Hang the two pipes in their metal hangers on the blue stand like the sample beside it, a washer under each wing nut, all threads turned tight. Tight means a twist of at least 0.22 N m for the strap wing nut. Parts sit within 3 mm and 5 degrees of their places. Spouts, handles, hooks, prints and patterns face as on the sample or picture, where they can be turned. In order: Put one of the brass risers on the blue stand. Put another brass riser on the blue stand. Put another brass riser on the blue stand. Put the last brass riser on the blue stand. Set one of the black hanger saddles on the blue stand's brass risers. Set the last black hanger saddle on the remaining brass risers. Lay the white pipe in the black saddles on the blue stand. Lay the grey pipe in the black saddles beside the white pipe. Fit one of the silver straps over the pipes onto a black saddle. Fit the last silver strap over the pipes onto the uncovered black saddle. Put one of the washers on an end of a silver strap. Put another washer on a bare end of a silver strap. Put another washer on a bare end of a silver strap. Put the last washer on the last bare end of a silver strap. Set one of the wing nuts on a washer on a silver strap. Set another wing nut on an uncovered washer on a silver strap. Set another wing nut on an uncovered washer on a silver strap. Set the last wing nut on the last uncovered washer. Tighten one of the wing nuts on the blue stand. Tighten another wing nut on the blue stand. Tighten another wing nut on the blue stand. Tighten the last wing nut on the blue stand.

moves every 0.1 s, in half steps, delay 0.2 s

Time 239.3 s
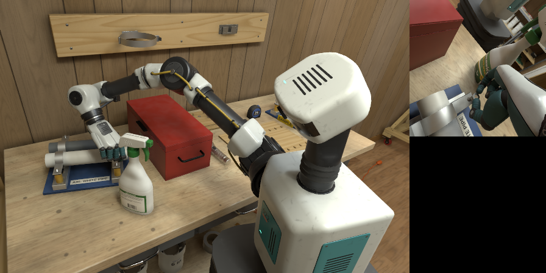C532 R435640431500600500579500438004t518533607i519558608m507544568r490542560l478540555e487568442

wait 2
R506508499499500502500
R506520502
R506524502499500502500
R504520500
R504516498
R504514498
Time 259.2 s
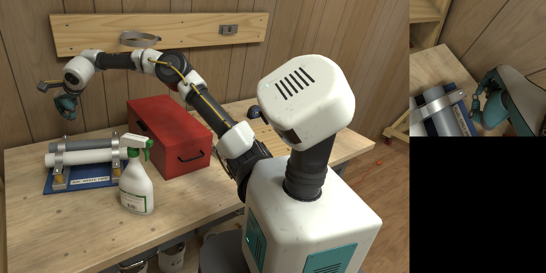C532 R384626466501600500422501562004t518531607i519556608m507544565r490542558l479541553e482565439

R496532502
R503512499
hold
hold
hold
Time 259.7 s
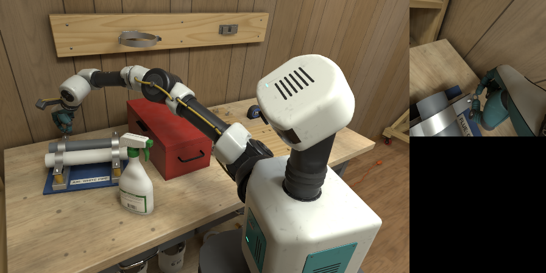C532 R378640469500600500421500562004t517531607i519556608m507544565r490542557l478542552e475575437

hold
R507496497
hold
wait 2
R504508500503500499500
R503520502504500500500
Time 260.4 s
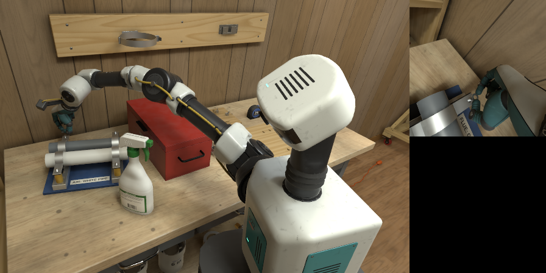C532 R378640469500600500422500562004t517531607i519556608m507544565r490542557l478542552e475575437

R504524500
R506518499
R506514499
R504512498
R504508498
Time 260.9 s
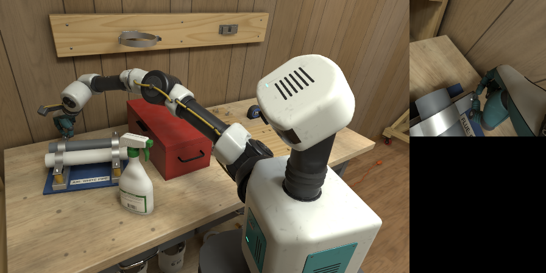C532 R378645469500600502422499562004t517531607i519556608m507544565r490542557l478542552e474576437

hold
hold
Rt500501499i500497498
Ri500499500
Rt500499500i500501500
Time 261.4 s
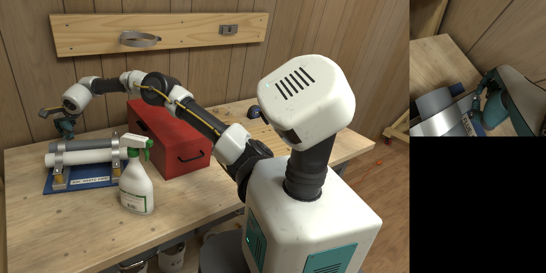C532 R378647469499600502422499562004t517531607i519556608m507544565r490542557l478542552e474577437

Rt500496501i500503500
Rt500494501i500506500
Rt500496500i499511500m500499504r500498503l500500502
Ri498508500m500500506r500497504l501498505
Ri499504500m500500506r500499507l500499504
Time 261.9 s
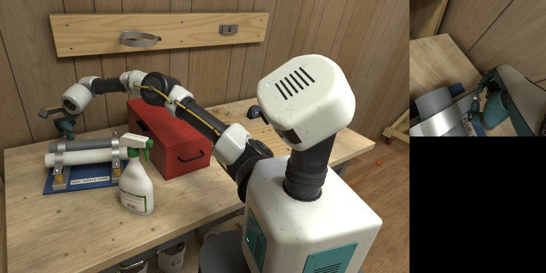C532 R378647469500600502422499562010t517527607i519560608m507544565r490542557l478542552e474577437

R505492496t499497500i499502500m500500505r500500505
R505478496l500500502
R508456495t499499500m500500502r500500502
R514428493t501502500
R528408487t501503500l500500501
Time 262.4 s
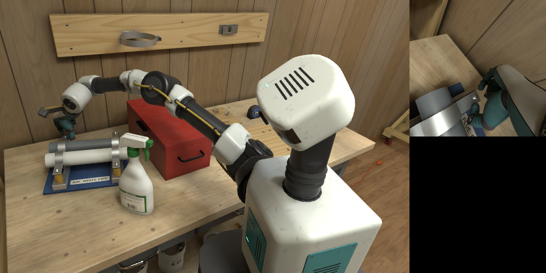C532 R378645469500600502422499562017t517523607i517567608m507544573r490540565l478540557e474577437

R547396475
R565396466
R581400459498500499500l501499501
R589410455
R589426455
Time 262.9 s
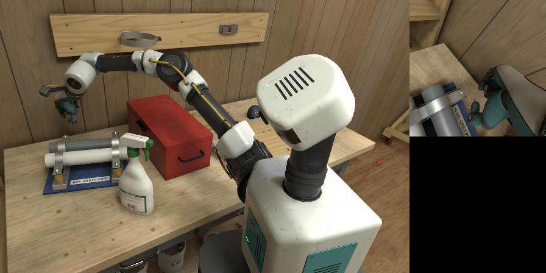C532 R387623464499600502421498562014t517526607i517568608m507544574r490540566l478540558e484564440

R581440459
R564458467498500496500
R547472475
R526486486
hold
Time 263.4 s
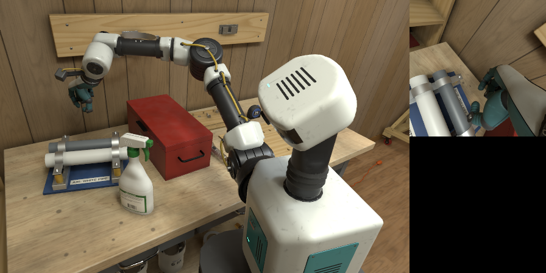C532 R405608455499600500422499562014t517527607i517568608m507544574r490540566l479539559e504556449

R502496497500500500500
hold
hold
R504496498 B496501497
B485504490
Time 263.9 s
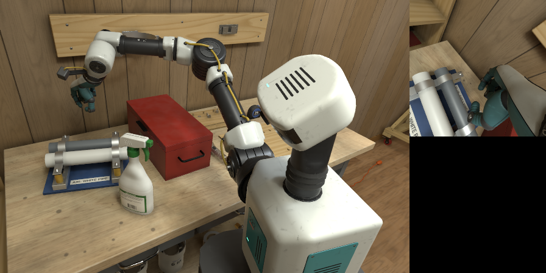C532 R407608454500600500422500562014t517527607i517568608m507544574r490540566l479539559e506556450

B470508480
B457512471
B447515465
B444516463
B447515464
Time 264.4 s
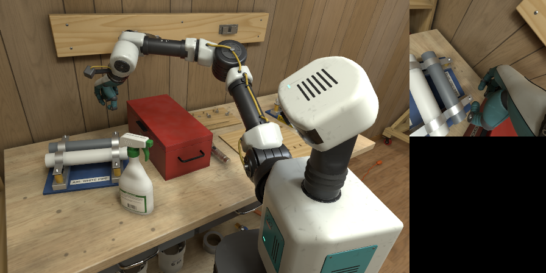C532 R428608463500600500426500567014t517527607i517568608m507544574r490540566l479539559e524557453

B456512469
B469508478
B485504489
B495499495
B498491494
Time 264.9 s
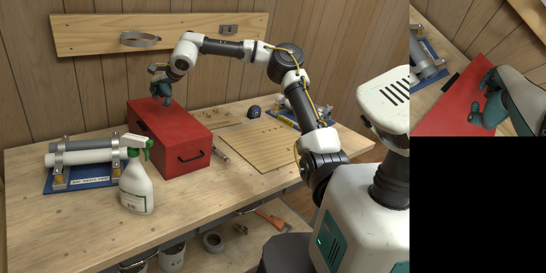C532 R468607475499600500433500575014t517527607i517568608m507544574r490540566l479539559e561556455

B495483489
B491476483
B487470478
B485465475
B485463473
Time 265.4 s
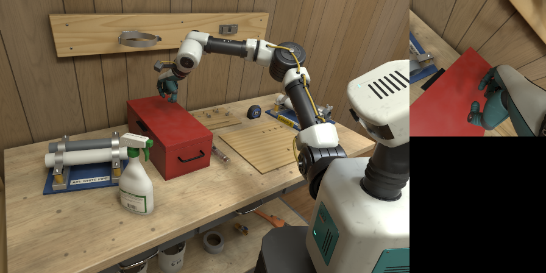C532 R473608488500600500437500577014t517527607i517568608m507544574r490540566l479539559e568557462

B485463473
B486464474
B487467477
B489472480
B491479484
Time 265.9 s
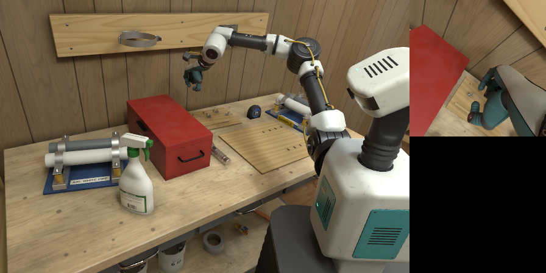C532 R495608519500600500444500583014t517527607i517568608m507544574r490540566l479539559e587556483

B495487490
B498494496
hold
hold
hold
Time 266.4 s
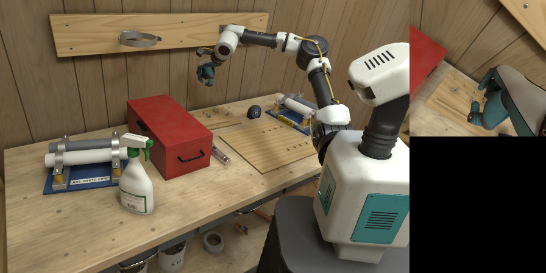C532 R506607531500600500448500585014t517527607i517568608m507544574r490540566l479539559e597556493

hold
hold
hold
hold
hold
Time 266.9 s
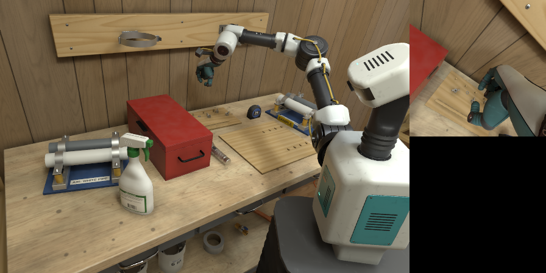C532 R505608531500600500448500585014t517527607i517568608m507544574r490540566l479539559e597557493

R501504513500498500500
R501516532
R499536557500496500500
R498556573500494500500
R497576582500492500500
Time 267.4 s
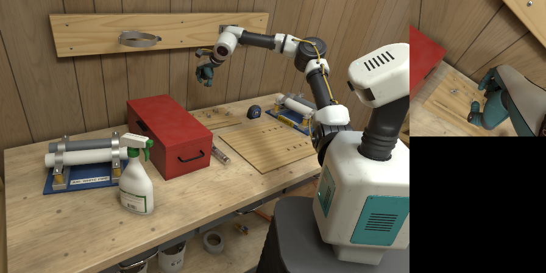C532 R505610534500600500447500585014t517527607i517568608m507544574r490540566l479539559e596558494

R496590583502492501500
R497602574502494501500
R498608565502494501500
R500608548
R503598533
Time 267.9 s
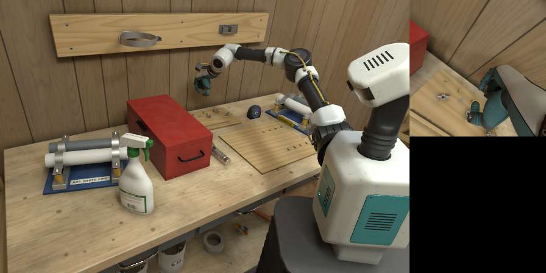C532 R504631554501600499442501581014t517527607i517568608m507544574r490540566l479539559e590569499

R502576516502498501500
R501552506
R501524498
hold
R503496495
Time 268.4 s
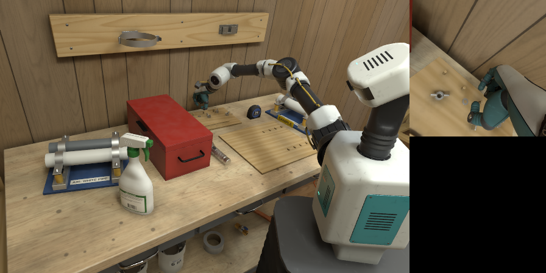C532 R503651561501600500440500580014t517527607i517568608m507544574r490540566l479539559e583578501

hold
hold
R506510494499500502500
R507526493
R507542493
R506544494
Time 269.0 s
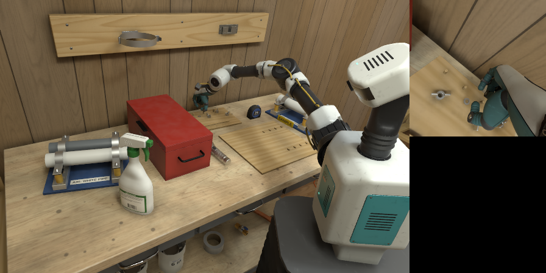C532 R504653560500600500440500580014t517527607i517568608m507544574r490540566l479539559e583579501

R505538496
R503528495
R503512495
R503502495
hold
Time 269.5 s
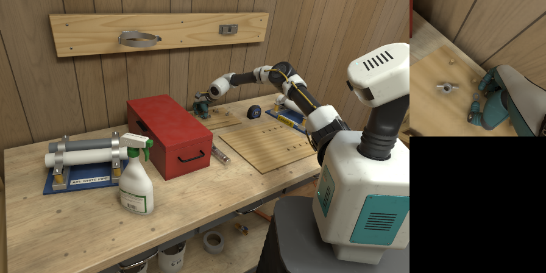C532 R504663560500600500440500580014t517527607i517567607m507544574r490540566l479539559e581583501

Rt500505500i500495501
hold
hold
Ri501495500
Rt500501500i501495500
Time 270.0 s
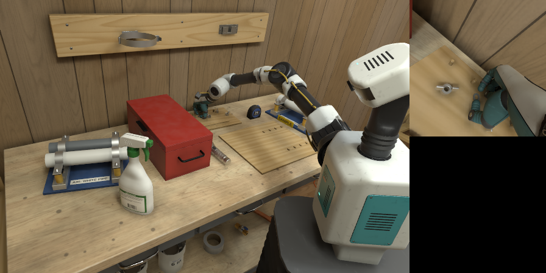C532 R504663560499600500440500580008t517531607i518564608m507544574r490540566l479539559e581583501

Rt500498500i501495500
Rt500496500i500495500
Ri500495500
Ri500495500
Ri501495500
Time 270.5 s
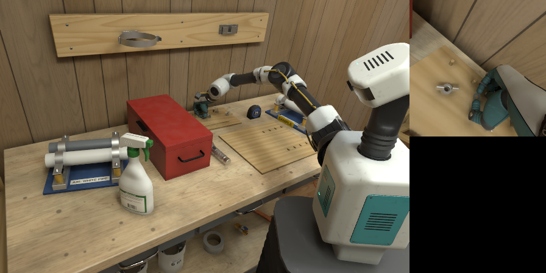C532 R504663560499600500440500580007t517529606i518558608m507544574r490540566l479539559e581583501

Ri501495500
Ri501495500
Rt500503499i500499499
Rt500506498i500498498m500500497r500500497l500500498
hold
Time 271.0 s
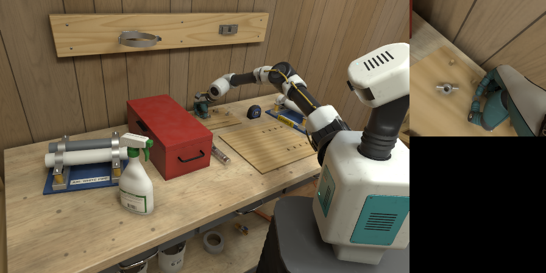C532 R504663560499600500440499580006t517528607i519553608m507544574r490540566l479539559e581583501

Rt500503498m500500497r500500497l501500497
R504500498m500500497r500500497
Rm500500497r500500497l501501498
Rm500500497r500500497l500500498
R505498496
R504488498m500500497r500501498l500501498
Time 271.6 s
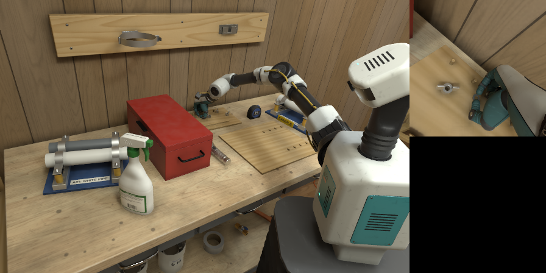C532 R504663560499600500440500580004t518530607i519556608m507544569r490540561l479540555e581583501

R505474496
R504444493500502500500
R508416488500504500500m500501499r500501499l500501499
R514386478500512500500
R524370470500518500500
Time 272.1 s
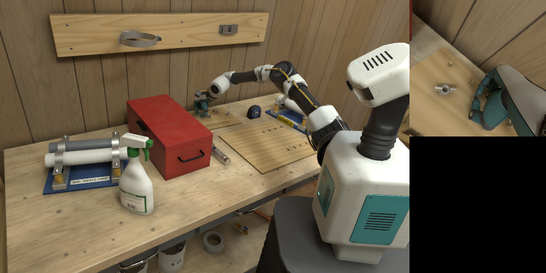C532 R504659560500600500440500580004t518530607i519556608m507544565r490541559l479541553e583581501

R534364458500528500500
R544368447499536497500
R551376435499544497500
R559386426501552498500
R567398417501558498500
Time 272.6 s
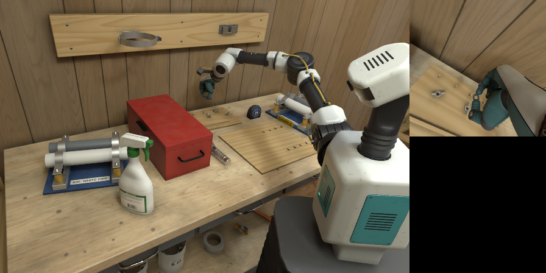C532 R509630553499600500455500589005t518530607i519556608m507545564r490542558l478542552e595572500

R572410413499562497500
R567434417499558497500
R558458428499552497500
R541486448499538497500
R526504467498522499500
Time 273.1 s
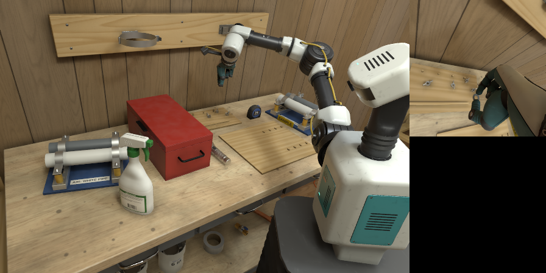C532 R524608535499600501500499600005t518531607i519556608m507545564r490542558l478542552e604561496

R512510482498510499500
R505504492498504499500i501495497r499501499
hold
hold
hold
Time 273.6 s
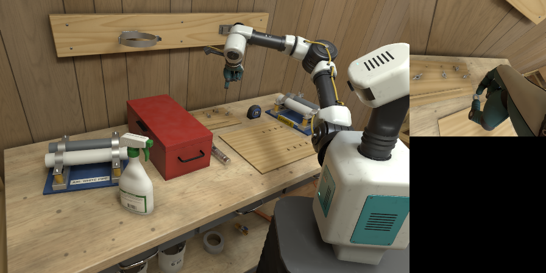C532 R530607528500600501518499598005t518531607i519556608m507545564r490542558l478542552e605560495

hold
R499498497
R498498499
hold
hold
hold
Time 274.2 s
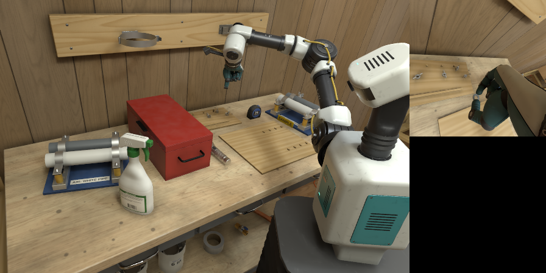C532 R530608528500600500519500598005t518530607i519556608m507545564r490542557l478542552e605559495

B501501501
B505508509
B514520523
Rt498501499 B522533537
R486494484 B527541545
B528543546
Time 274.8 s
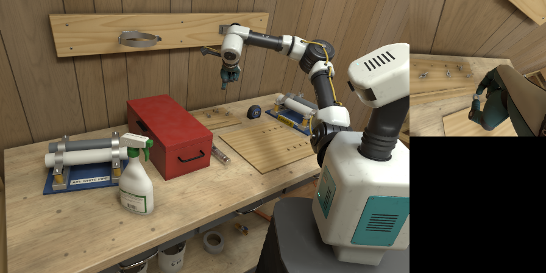C532 R525608523499600500516501599005t518530607i519556608m507545564r490542557l478542552e599559491

Rt500501499 B525536539
B517524527
Rm500499501r500500501l500499501 B507509513
Rt500502498 B507501509
B516499515
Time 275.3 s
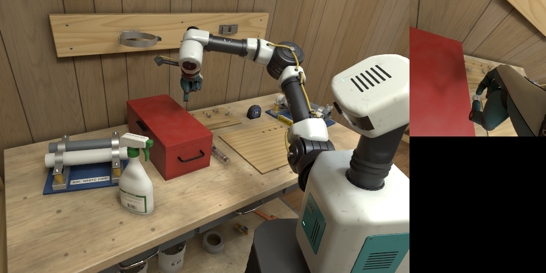C532 R487607488501600501501499600005t517530607i519555607m507545564r490542557l478542552e569560471

B528500525
B537501534
B542503538
B542503538
B537502533
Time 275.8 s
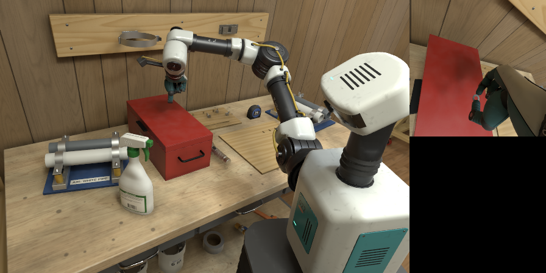C532 R470608481500600500494500600005t517530607i519555607m507544565r490542558l478541553e549558467

B528501526
B516501515
hold
hold
hold
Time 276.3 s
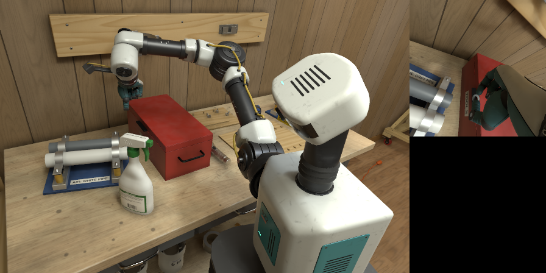C532 R439608464500600500484500599005t517530607i519555607m507544565r490542558l478541553e522560460

hold
hold
hold
hold
hold
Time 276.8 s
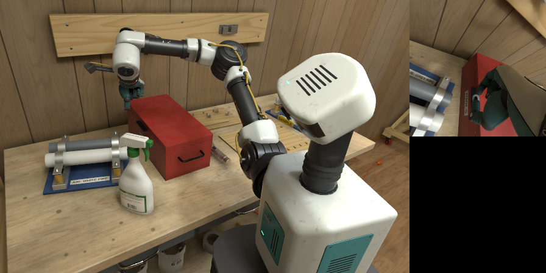C532 R440608464500600500483500599005t517530607i519555607m507544565r490542558l478541553e521559460

hold
R495500504500510500500
R486506510500520500500
R474516521500536500500i501497499l501500500
R467528529500546500500
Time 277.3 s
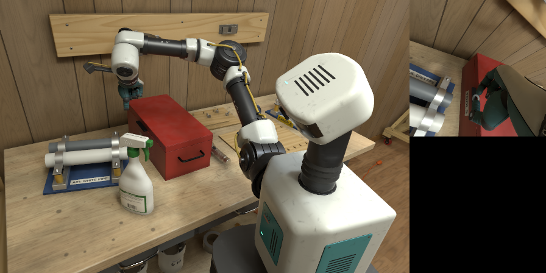C532 R439608465500600500485500599005t517530607i519555607m507544565r490542558l478541553e521558459

R460544536500558500500
R457556541502564501500i500496498
R455566540502564501500t500502498i500495497
R459574538502560501500r500500499l500500499
R468580532499550502500m500501499
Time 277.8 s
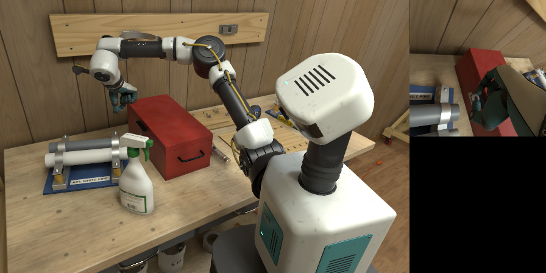C532 R431617472501600500525500597005t517530607i519555608m507544565r490542558l478541553e503555448

R477582525501538503500
R487570516501524503500
R496550507502514501500
R502524501i501496498
R503508499t499501499i500497498m500499501r500500501l501500501
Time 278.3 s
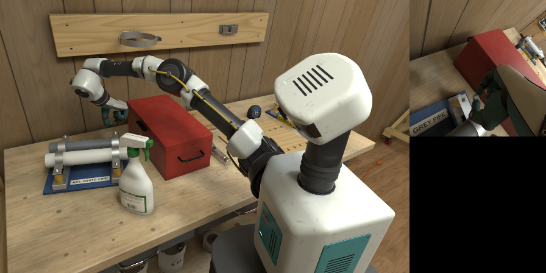C532 R423636480500600500560500580005t517530607i519556608m507545564r490542557l478541552e484570439

R504498498m500499502
Ri501497498m500499503r500500502l501500502
R504496498
hold
hold
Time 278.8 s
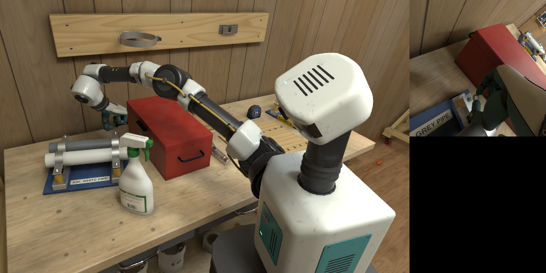C532 R422640480500600501562500579005t517530607i519556608m507544566r490542559l479541553e482572439

hold
R506494499
hold
hold
R504496498
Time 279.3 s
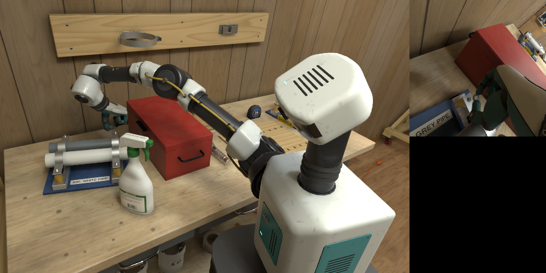C532 R422640480500600501562500579005t516530606i519555608m507544567r490542560l479541554e482572439

hold
R504500498
R504510500
R504518500
R504520500502500501500
R504516498
R504512498
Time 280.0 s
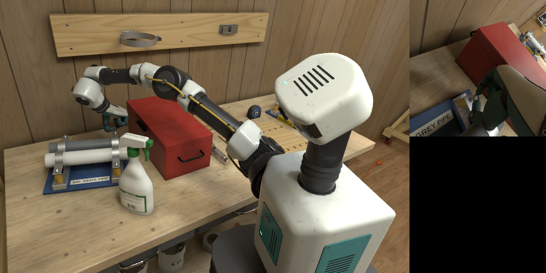C532 R422642481500600501562500579005t516530606i519555608m507544567r490542560l479541554e482573439

R504510498
R504510498
R504508498
hold
Rt501501499r500499501
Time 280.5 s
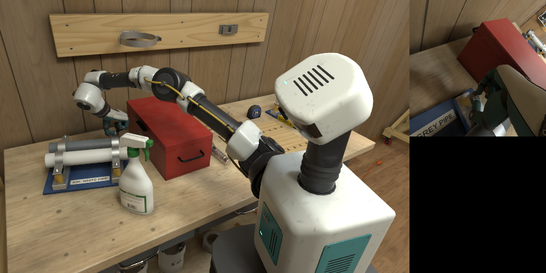C532 R422646481500600501562499579005t516530606i519556608m507544567r490542560l479541554e481574439

hold
hold
Ri500498499
Rt499500500i500499500
Rt499498500i500502500
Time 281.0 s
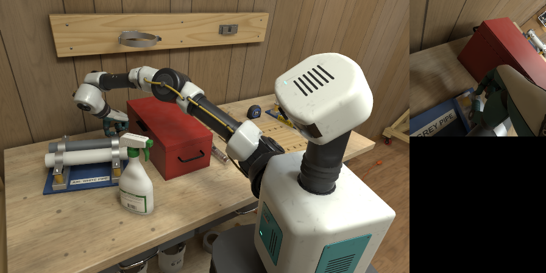C532 R423647481500600501562499579005t517530606i519555608m507544567r490541561l479541554e481575439

Rt499496500i500504500
Rt500496500i500507500
Rt501500500i499508500m500500503r500500502l500500502
Rt501502500m500500505
Ri499503500m499500505r500500502
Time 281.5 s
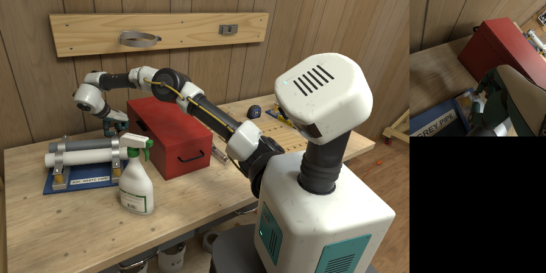C532 R422647481499600501562499579011t517526606i519561608m507544568r490541561l479541554e481575439

R504488498r500500502l500500502
R504468498r500500502
R507444493499496502500m500500501r500500502
R514418478500490500500l500499501
R522406459500478500500r500499501
